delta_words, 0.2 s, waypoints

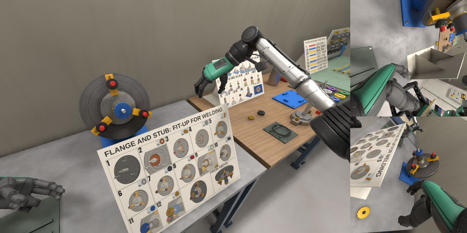R 141 295 530, -1 97 26, -98 4 -19, 68, tips 15 5 124, 23 89 126, 6 88 125, -10 40 66, -22 39 60. L -323 381 168, 94 -6 -32, -23 -83 -50, 75, tips 15 -2 124, 23 -92 126, 6 -91 125, -10 -40 66, -22 -39 60. Base. Head -10 36. Camera 544, 0 62 78, 100 -1 0

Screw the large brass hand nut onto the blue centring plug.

R right 20 down 39 near 4 tipnear 4 cw 9 tipleft 1 open 1t500500500i500501500r500500499l500500500 L right 0 open 1t500499500i500500500m500500500r500500500l500500500 B500500500
